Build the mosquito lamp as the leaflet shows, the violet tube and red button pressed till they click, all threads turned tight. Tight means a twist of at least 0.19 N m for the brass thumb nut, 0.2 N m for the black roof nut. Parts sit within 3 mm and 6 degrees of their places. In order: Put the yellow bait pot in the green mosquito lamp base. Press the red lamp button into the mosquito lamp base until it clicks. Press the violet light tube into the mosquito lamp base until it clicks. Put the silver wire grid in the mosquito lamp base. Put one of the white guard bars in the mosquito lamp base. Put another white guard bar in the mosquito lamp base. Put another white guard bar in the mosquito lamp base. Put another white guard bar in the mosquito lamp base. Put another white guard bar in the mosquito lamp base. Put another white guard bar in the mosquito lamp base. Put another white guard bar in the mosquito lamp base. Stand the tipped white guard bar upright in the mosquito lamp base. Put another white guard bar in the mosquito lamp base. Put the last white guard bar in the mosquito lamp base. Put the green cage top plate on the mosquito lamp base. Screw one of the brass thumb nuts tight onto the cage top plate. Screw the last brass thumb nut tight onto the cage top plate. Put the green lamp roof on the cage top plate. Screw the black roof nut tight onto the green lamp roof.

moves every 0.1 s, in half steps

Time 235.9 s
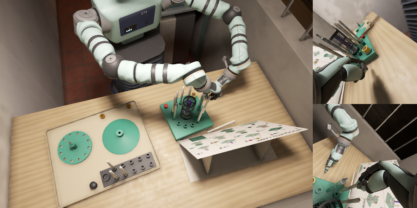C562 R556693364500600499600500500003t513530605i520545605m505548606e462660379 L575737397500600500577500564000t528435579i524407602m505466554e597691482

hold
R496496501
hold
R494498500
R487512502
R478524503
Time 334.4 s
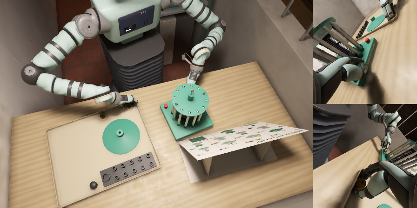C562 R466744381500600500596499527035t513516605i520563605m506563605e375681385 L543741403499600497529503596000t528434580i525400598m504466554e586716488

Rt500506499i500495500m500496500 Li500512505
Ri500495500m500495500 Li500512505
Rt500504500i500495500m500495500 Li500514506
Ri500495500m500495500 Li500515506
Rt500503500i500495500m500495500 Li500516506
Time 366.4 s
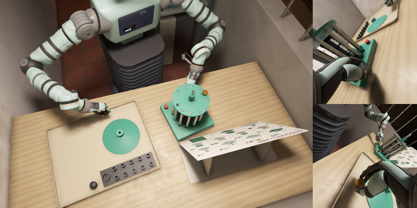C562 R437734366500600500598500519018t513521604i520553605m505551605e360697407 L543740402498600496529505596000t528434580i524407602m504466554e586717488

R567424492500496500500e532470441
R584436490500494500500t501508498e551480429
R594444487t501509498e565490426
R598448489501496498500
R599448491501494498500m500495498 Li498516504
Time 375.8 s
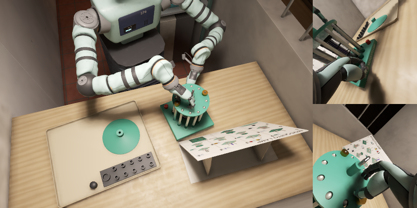C562 R532697358511599492581486443034t515515605i520561605m506562605e436677369 L543740402498600496529505596000t528434580i524407602m504466554e586717488

R502498460t500506499
R479498465t497503499
R464498476 Li497519504
R460500498t494497500
R465502519t495494501 Li497520505
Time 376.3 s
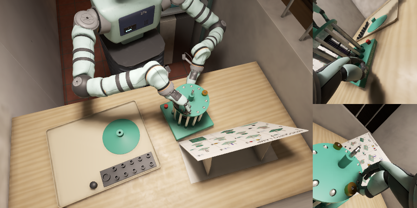C562 R525697353512599492581486443025t512524603i520561605m506562605e431678368 L543740402498600496529505596000t528434580i524408601m504466554e586717488

R482500532t496491502 Li498518505
R500500534t499490502 Li498518505
R519500530t502493501 Li498519504
R530498522t504497500 Li498518504
R535498502t504501500
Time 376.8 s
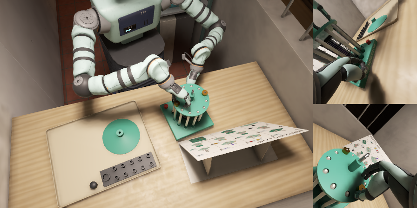C562 R528697360512599492581486444039t511511605i520561605m506562605e432677368 L543740402498600496529505596000t528434580i524408602m504466554e586717488

R535500485t504504500
R519500471t502506500
R502498460t500508500
R479498463t496507500
R463500474t493504500
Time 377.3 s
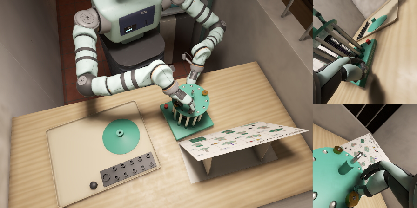C562 R530697353512599492581486443028t518521604i520561605m506562605e435677368 L543740402498600496529505596000t528434580i525407602m504466554e586717488

R458502498t492499500
R465502519t493495500
R483500530t496492500
R500498534t499491501 Li498519504
R517498530t502493501
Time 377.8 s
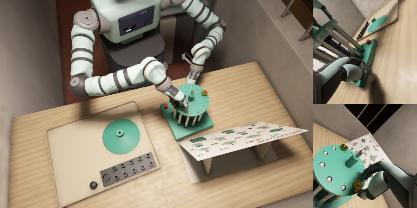C562 R524697358512599492581486443034t505515604i520561605m506562605e429677368 L543740402498600495529505596000t528434580i524408602m504466554e586717488

R529500521t506496501
R537500505t508500500
R538500488t508505500
R524498470t505509500
R504498459t502510500
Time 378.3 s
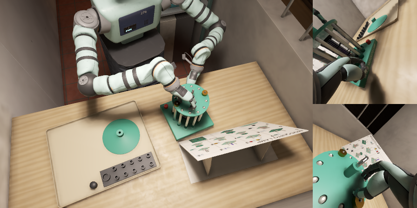C562 R532697356511599493581486443035t518514605i520561605m506562605e436677369 L543740402498600495529505596000t528434580i525407602m504466554e586717488

R479500465t498507499
R462500476t496504499
R457500495t494500500
R459500513t494496501
R474498514t496494501
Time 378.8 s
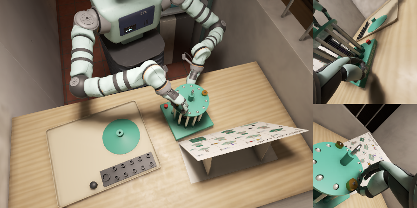C562 R523697354512599492581486443028t512521604i520561605m506562605e428678368 L543740402498600495529505596000t528434580i524408602m504466554e586717488

R490498505t498493501
Rt500496500
Rt501498500
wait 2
Li498518505
R503500503501500503500
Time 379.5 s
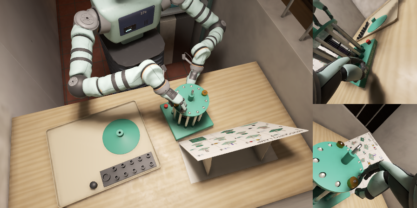C562 R522697354512599492581486443032t512517604i520561605m506562605e427678368 L543740402498600496529505596000t528434580i524408602m504466554e586717488

R521502525508500513500
R533504544515500523500
R509502546511500517500t502502500 Li498518504
R476500536t505505500 Li498518504
R458498498502500501500t502502500
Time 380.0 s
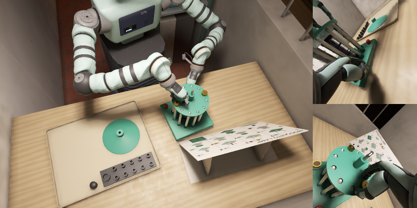C562 R523698363500600499582499443033t512516604i520561605m506562605e432673368 L543740402498600495529505596000t528434580i525408602m504466554e586717488

R463498461 Li497518504
R495500454
R527500465
R542498502e545506506 Li497517504
R535498534 Li498517503
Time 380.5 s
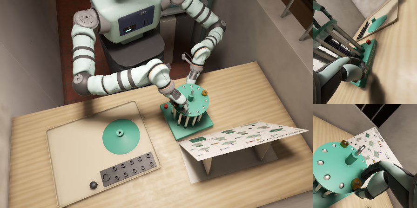C562 R524698357500600500582500443034t510515604i520562605m506562605e434674368 L543740402498600496529505596000t528434580i524408602m504466554e586717488

R505498546
R474500535t505505500
R460500498
R463498461t500501500
R496500454
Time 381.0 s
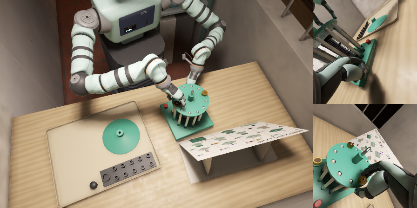C562 R520698360500600500582500443035t513517604i521565605m506564606e429674368 L543740402498600496529505596000t528434580i525407601m504466554e586717488

R529500468 Li497519505
R542498502 Li497519505
R535498534
R505498546 Li498518504
R474498537t507505500
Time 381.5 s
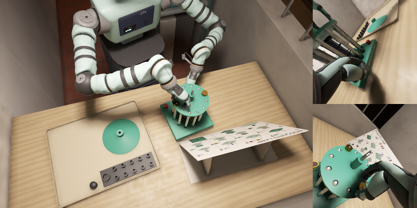C562 R525698362500600500582500443034t511515604i520562605m506562605e435674368 L543740402498600495529505596000t528434580i523408602m504466554e586717488

R460500498t503502500
R465500462t501500500 Li498518504
R496500454t499500500
R527498467m499497500
R542498502m500499500
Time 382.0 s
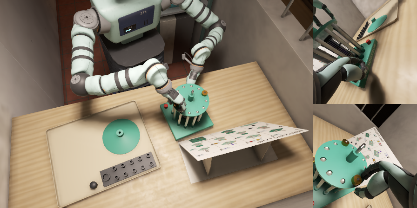C562 R521698356500600500582500443033t513517604i520562605m506562605e432674368 L543740402498600496529505596000t528434580i524408602m504466554e586717488

R535500534
R505498546
R474498537t507505500m500501500 Li499517504
R458500498
R465500462t501501500
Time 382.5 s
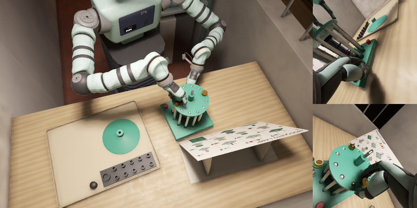C562 R521698362500600500582500443035t513517604i520562605m506566606e430673368 L543740402498600495529505596000t528434580i524407602m504466554e586717488

R496500454
R525500466
R523498500
R506498525499496502500
R498500523500470500500
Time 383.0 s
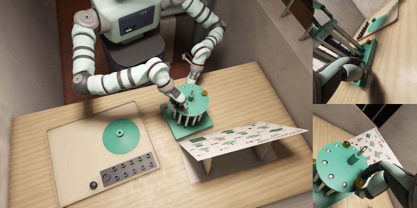C562 R523698359499600500583500444033t512517604i520562605m506562605e432674368 L543740402498600495529505596000t528434580i525408602m504466554e586717488

R497502508500444500500e493532502
R498502499500434500500e501534503
R501500498501436498500
R501498498501460498500
R500498500
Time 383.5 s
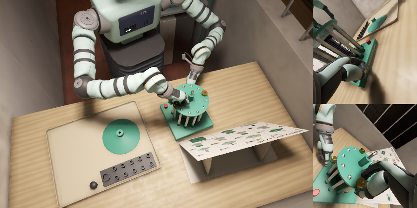C562 R523699359500600500600500491033t513517604i520562605m506562605e432680368 L543740402498600495529505596000t528434580i525408602m504466554e586717488

hold
hold
hold
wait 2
R498500499
hold
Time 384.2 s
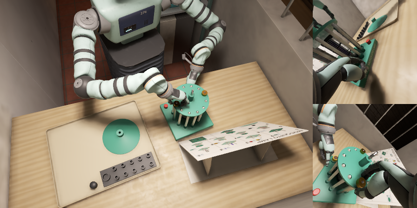C562 R523699360500600500600500492033t513517604i520562605m506562605e432680368 L543740402498600496529505596000t528434580i524408602m504466554e586717488

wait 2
Rt500505500i500496500m500495500 Li497518504
R498498499501502503500
R498498499501504503500i500496500m500495500
Rt500504500i500496500m500495500
R500498500500504500500t500504500i500496500m500495500
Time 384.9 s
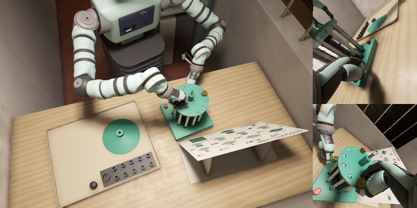C562 R522699360499600500600501490022t513522604i520557605m505556605e432680368 L543740402498600496529505596000t528434580i524408602m504466554e586717488

Rt500504500i500496500m500498500 Li498518504
R500500500500502500500t500503499i500499500m500498499
R500500500500508500500t501514496i499494498m499493497
R500500500500530500500t502523491i498489496m499488495
R501498498500554500500t503526489i498488495m499487494
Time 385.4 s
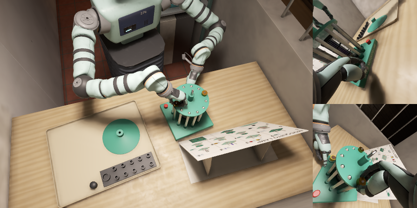C562 R522699360499600500598501478017t512525604i520554605m505554605e431678368 L543740402498600496529505596000t528434580i524408602m504466554e586717488

R501498498500568500500t505526489i498487496m500486494
R499498497497574501500
R499498497497578501500i499489497
R498498495500580500500m498484493
R498498495500580500500
